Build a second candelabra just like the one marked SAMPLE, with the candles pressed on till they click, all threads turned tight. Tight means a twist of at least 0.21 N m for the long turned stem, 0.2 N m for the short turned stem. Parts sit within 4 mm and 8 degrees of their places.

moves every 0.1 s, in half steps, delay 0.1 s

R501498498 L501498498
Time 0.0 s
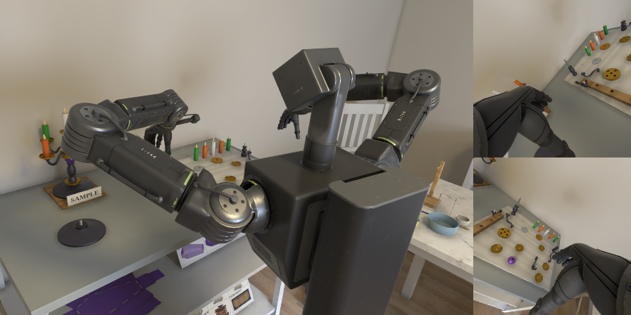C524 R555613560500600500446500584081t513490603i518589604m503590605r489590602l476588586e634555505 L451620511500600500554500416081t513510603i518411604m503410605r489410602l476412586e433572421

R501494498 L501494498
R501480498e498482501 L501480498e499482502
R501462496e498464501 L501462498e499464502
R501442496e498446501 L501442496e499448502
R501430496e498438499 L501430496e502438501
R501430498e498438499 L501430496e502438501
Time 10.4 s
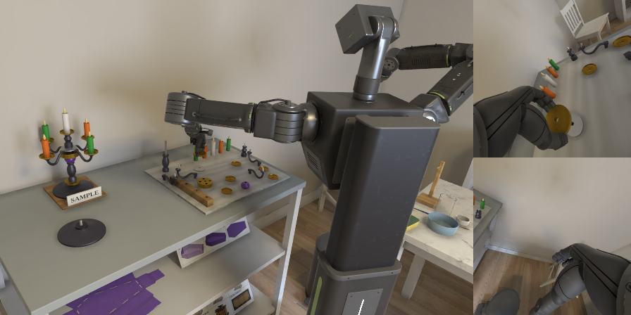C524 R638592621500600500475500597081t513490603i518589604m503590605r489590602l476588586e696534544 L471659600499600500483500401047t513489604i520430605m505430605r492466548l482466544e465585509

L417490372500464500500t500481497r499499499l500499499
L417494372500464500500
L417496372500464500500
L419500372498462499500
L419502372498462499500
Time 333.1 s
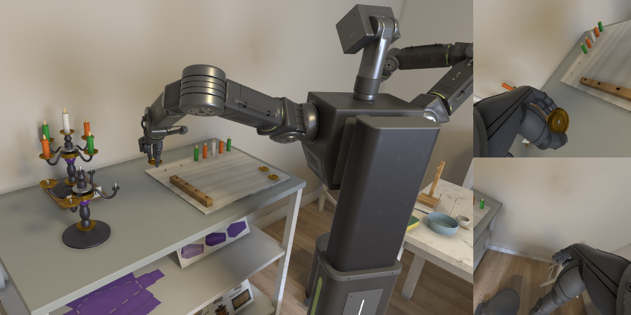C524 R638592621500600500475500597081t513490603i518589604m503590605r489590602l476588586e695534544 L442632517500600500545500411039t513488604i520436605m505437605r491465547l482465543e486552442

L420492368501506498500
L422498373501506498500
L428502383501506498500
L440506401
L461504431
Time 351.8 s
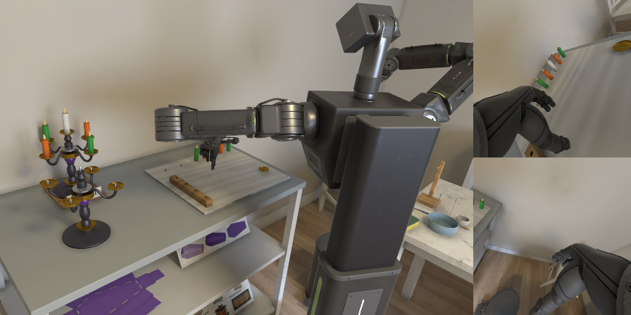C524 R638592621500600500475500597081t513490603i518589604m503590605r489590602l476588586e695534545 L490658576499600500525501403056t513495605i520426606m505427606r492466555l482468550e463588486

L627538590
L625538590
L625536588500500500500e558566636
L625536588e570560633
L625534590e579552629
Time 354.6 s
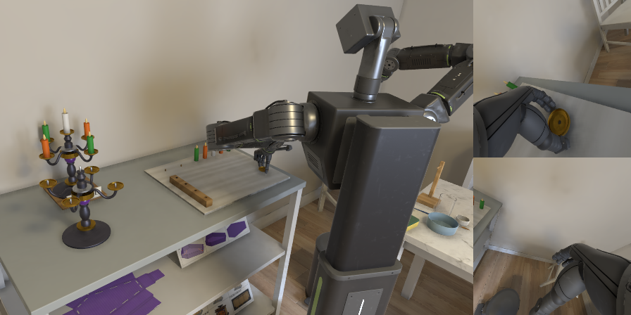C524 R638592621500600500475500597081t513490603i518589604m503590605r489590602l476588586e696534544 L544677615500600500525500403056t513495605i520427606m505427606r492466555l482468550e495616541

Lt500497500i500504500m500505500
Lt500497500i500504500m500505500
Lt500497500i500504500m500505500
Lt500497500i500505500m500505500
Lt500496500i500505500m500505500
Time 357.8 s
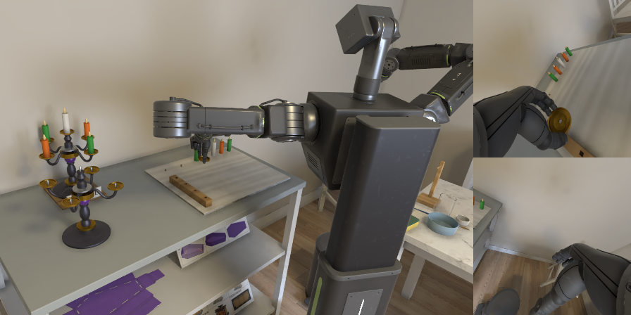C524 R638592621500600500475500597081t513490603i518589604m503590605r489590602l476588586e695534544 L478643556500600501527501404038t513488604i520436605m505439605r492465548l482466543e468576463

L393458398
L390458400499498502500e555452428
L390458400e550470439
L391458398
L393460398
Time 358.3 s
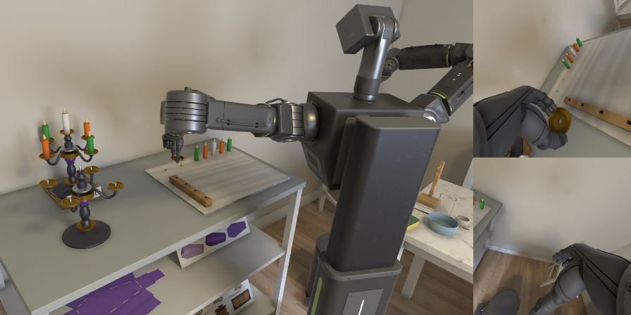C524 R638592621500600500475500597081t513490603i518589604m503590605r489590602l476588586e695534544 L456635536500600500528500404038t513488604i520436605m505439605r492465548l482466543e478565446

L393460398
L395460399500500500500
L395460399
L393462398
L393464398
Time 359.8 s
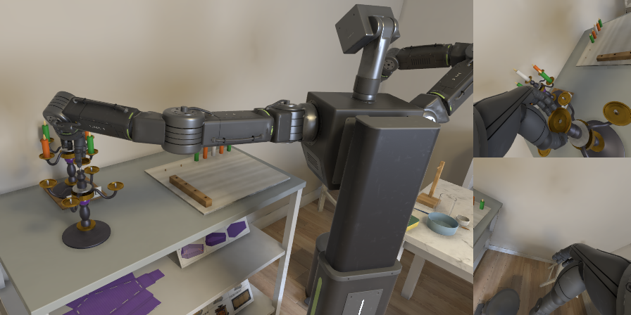C524 R638592621500600500475500597081t513490603i518589604m503590605r489590602l476588586e695534545 L399619484500600501529501404038t513488604i520436605m505439605r492465548l482466543e476576447

Lt502487499r500499499l500499500
hold
hold
hold
L504496499
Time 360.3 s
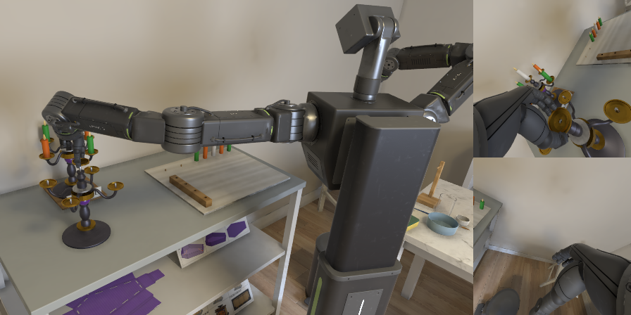C524 R638592621500600500475500597081t513490603i518589604m503590605r489590602l476588586e695534545 L398619484499600500529501404038t514488605i520436605m505439605r492464547l482465543e475576447

hold
hold
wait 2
L502500501501500496500
L498500499502500492500
L496502501503500490500
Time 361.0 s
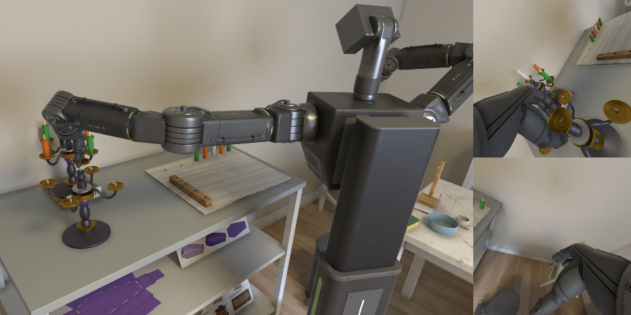C524 R638592621500600500475500597081t513490603i518589604m503590605r489590602l476588586e695534545 L399619484500600501529501404038t514488605i520436605m505439605r492464547l482465543e475576447

L494504500503500488500
L496510501
L500518500
L501526498
L502530499t500487498
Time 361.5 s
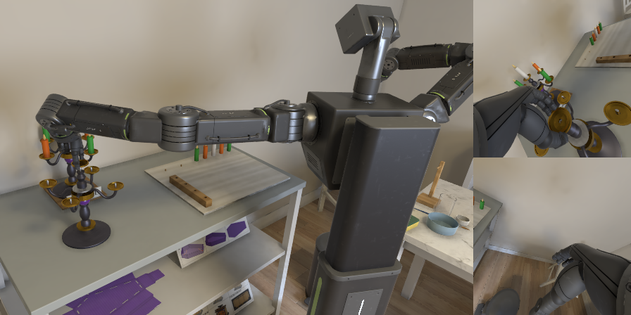C524 R638592621500600500475500597081t513490603i518589604m503590605r489590602l476588586e695534545 L398621484506600502529500404038t514488605i520436605m505439605r492464547l482465543e472578452

L502524499
hold
hold
hold
hold
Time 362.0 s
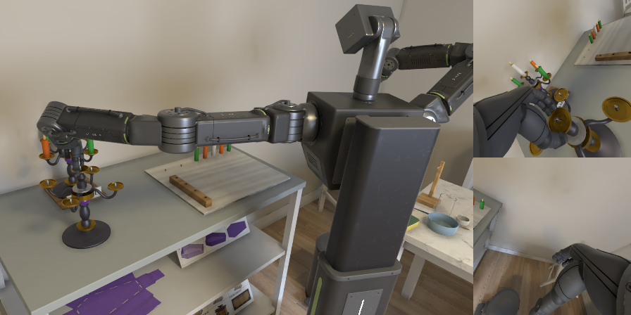C524 R638592621500600500475500597081t513490603i518589604m503590605r489590602l476588586e695534545 L398625484506600502529500404038t513488605i520436605m505439605r492464547l482465543e472579452

Lt500492499i499506499m500502500
Lt500497500i500502500m500501500
L502498499t500501500i500499500m500499500
Lt500501500i500499500
Lt500501500i500498500m500498500
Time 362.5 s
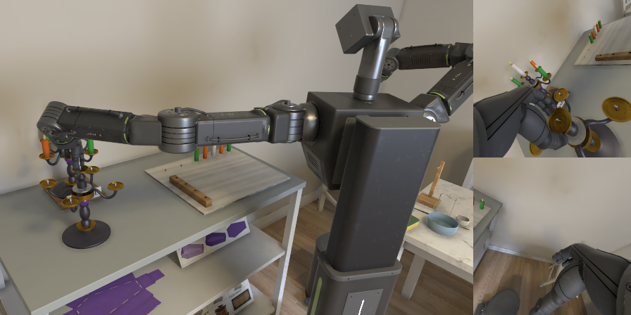C524 R638592621500600500475500597081t513490603i518589604m503590605r489590602l476588586e695534545 L398625484506600502529500404041t513490605i520435606m505438605r492464547l482465543e472579452

Lt500502500i500497500m500497500
Lt500505500i500494500m500493500r500501501l500501501
Lt500504500m500493500r500502503l500500502
Lt500501500r500501505l500502504
Ll500501502
Lm500499500r500500502l501502503
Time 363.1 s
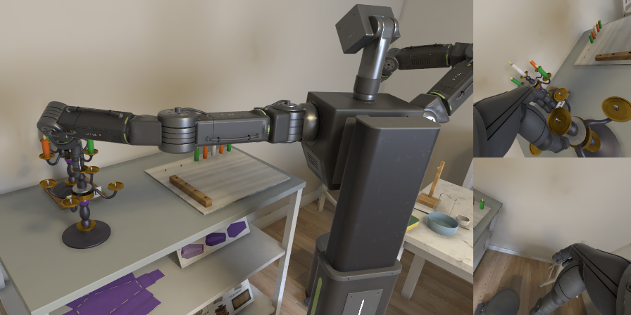C524 R638592621500600500475500597081t513490603i518589604m503590605r489590602l476588586e695534545 L398625484506600502529500404052t513494605i520429606m505430605r492466550l482466545e472579452

Lt500499500r500500502l501501503
L502494499
L502482499r500500502
L506470502r500500502l500500501
L512464518l500500501
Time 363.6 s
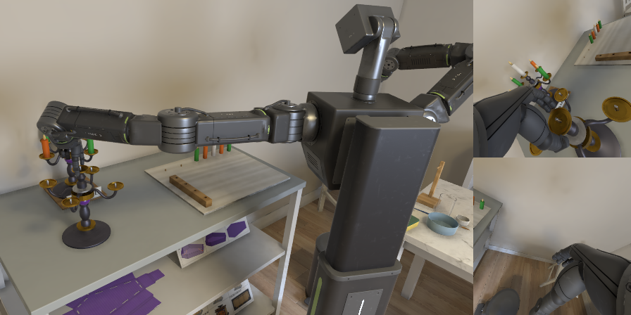C524 R638592621500600500475500597081t513490603i518589604m503590605r489590602l476588586e695534545 L397625484506600502529500404051t513493605i520429606m505429605r492466553l482467549e472579452

L523466537
L539478571r500500501
L552490597499498502500
L563502621
L569510628501496502500t500498500i500502500m500503500
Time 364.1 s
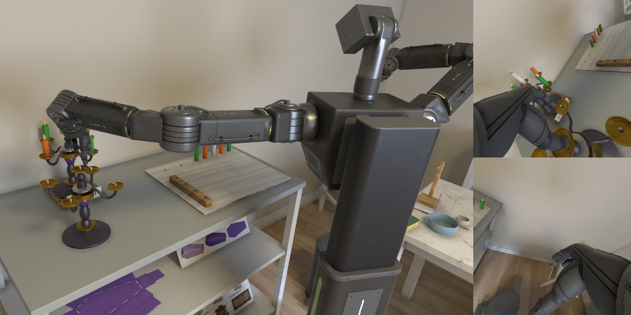C524 R638592621500600500475500597081t513490603i518589604m503590605r489590602l476588586e695534545 L401620491506600502529500404051t513493605i520429606m505429605r492466555l482467550e474576449

L570516633502496501500t500492500i500508500m500508500
L570520633502496501500t500499500i500501500m500501500
L570524633502496501500t500494499i500502499m500503499r500500499l500500499
L570526633t500499500i500503500m500503500r499500500l500499500
L570528633501496502500t500496500i500505500m500505500
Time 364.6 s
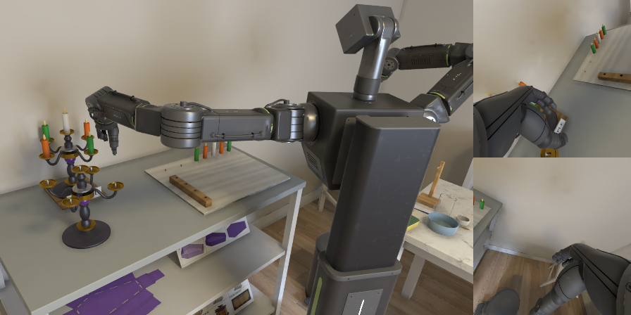C524 R638592621500600500475500597081t513490603i518589604m503590605r489590602l476588586e695534545 L414623519505600501532499405044t513489605i520432605m505433605r492466555l482467550e475574449

L570528631t500496500i500505500m500504500r500500501l500500501
L568528630501496502500t500496500i500504500m500503500
L569530628t500496500r501500500
L568530630502496501500t500499500
L568532630501496502500t500498500i500502500m500501500
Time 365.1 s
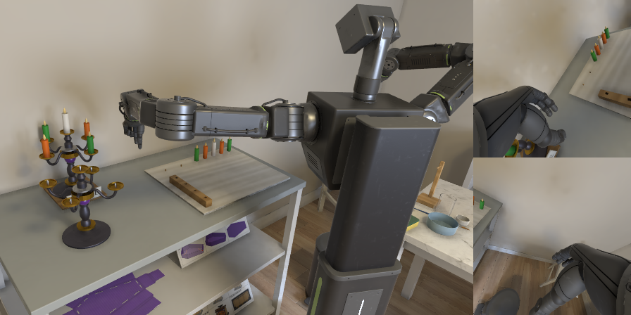C524 R638592621500600500475500597081t513490603i518589604m503590605r489590602l476588586e695534545 L426628542503600501534500406032t513483604i520439605m505439605r492466556l482467550e470574458

L566532630499496502500t499500500i499500500
L566534630499496502500i500499500r499500500
L567534628499496502500i500499500m500499500
L567534628501496502500
L567536628501496502500
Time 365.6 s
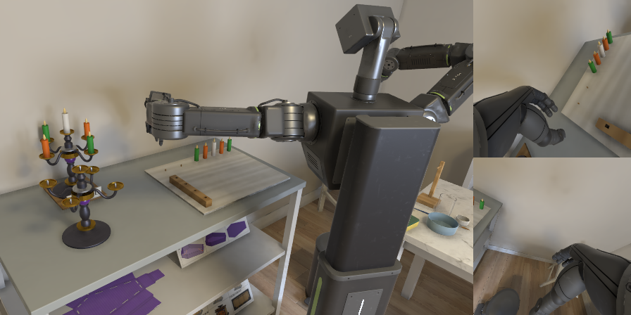C524 R638592621500600500475500597081t513490603i518589604m503590605r489590602l476588586e695534544 L440635570503600500537499407030t512482605i520439605m505440605r492466556l482467550e464581476

L567536628501496502500
L567536628501496502500
L567538628499496502500
L567538628499496502500e527542630
L567540628499496502500e537538632
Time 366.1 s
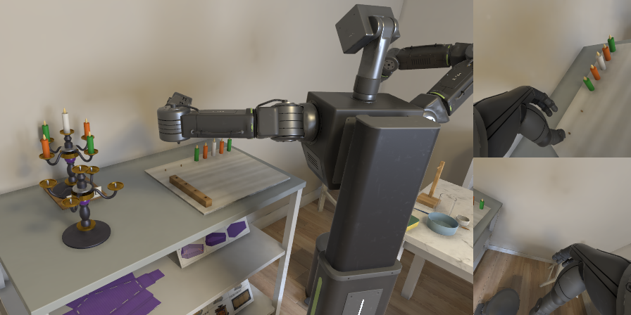C524 R638592621500600500475500597081t513490603i518589604m503590605r489590602l476588586e695534544 L453643595502600500539500408031t512482605i520439605m505439605r491466556l482467550e464591498

L565542627
L564544623501496502500
L556546608
L545542587
L529530553
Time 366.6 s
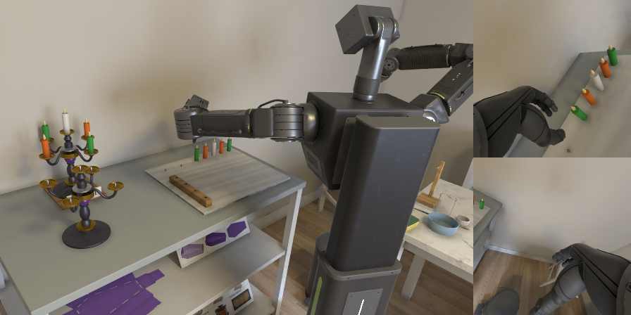C524 R638592621500600500475500597081t513490603i518589604m503590605r489590602l476588586e695534544 L464651618501600500541499409031t512482605i520439605m505439605r491466556l482467550e473599523

L515516527
hold
hold
L499500498499500502500
hold
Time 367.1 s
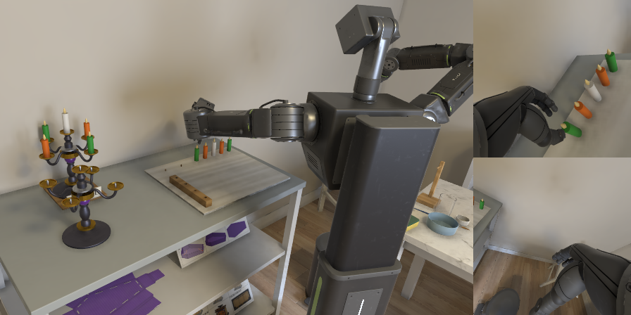C524 R638592621500600500475500597081t513490603i518589604m503590605r489590602l476588586e696534544 L469655627501600500542500409031t512482605i520439605m505439605r491466556l482467550e478601530

hold
L499510496
L499524496
L499542496
L499552498
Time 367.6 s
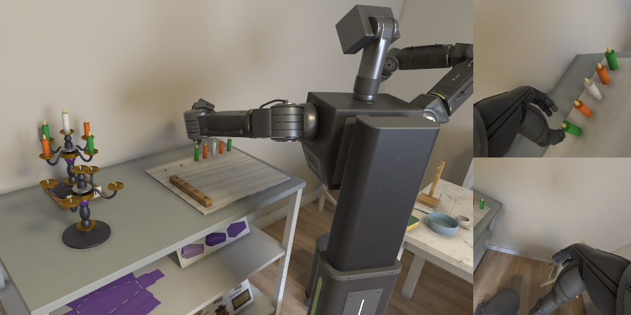C524 R638592621500600500475500597081t513490603i518589604m503590605r489590602l476588586e696534544 L468657627500600500542500409031t512482605i520439605m505439605r491466556l482467550e478602531

L501554498
L501550498t500497500i500503500m500503500
L501536496t500495500i500505500m500505500
L501522496t500495500i500505500
Lt500495500i500506500m500505500
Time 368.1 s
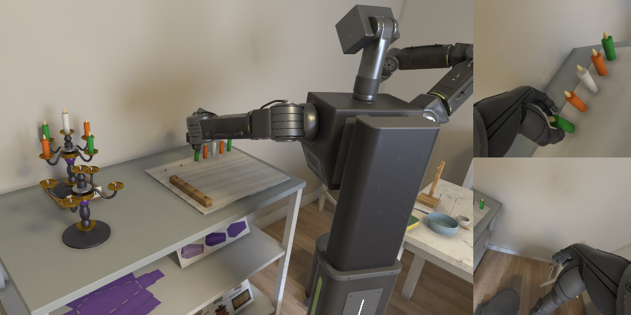C524 R638592621500600500475500597081t513490603i518589604m503590605r489590602l476588586e696534544 L468667627500600500542499409026t512480605i520442605m505441605r491466556l482467550e480606532

Lt500496500i500506500m500505500
Lt500496500i500506500m500505500
Lt500495500i500506500m500505500
Lt500499500i500502500m500501500
Lt501492497i499504498m500503498r500500499l500500499
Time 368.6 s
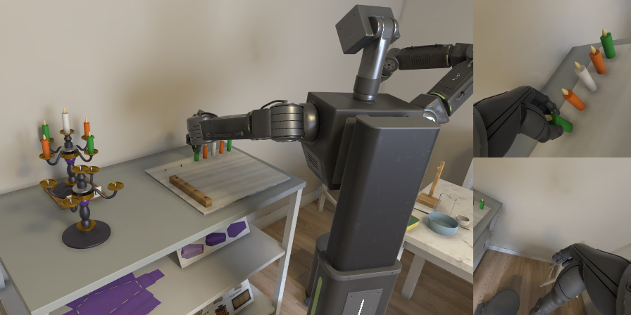C524 R638592621500600500475500597081t513490603i518589604m503590605r489590602l476588586e696534544 L468668627500600500542500409015t512476605i520449606m505448606r491466556l482467550e481607532

Lt502485495i498507497m500505497r500500497l501500498
L501496498t502480493i498509496m500508496
L501480498t502482494l501500498
L500458494i498510497r500500498l501500498
L494440476r500500498e472470474
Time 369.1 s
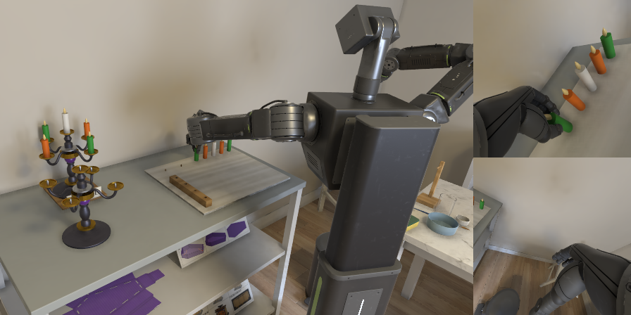C524 R638592621500600500475500597081t513490603i518589604m503590605r489590602l476588586e696534544 L468668627500600500542500409013t512474604i520449605m505448605r491466553l482467548e481606532

L488430451r500500498l500500498e456462449
L477426417
L470426390500500500500r500500498l500500498
L462428372
L460434363
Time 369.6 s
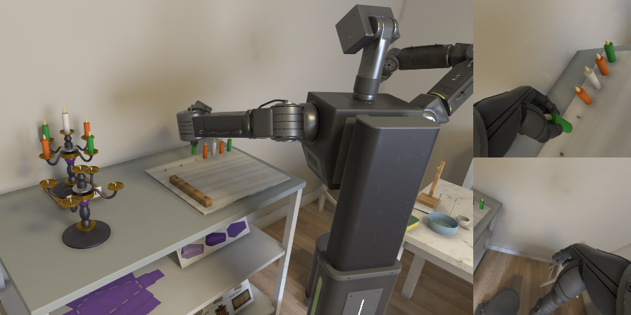C524 R638592621500600500475500597081t513490603i518589604m503590605r489590602l476588586e696534544 L465655617499600500542500409013t512474604i520449606m505448605r492466550l482467546e472600521

L460438359i499510496r500499498l500499498
L458442356
L458446356
L457446354
L455450353
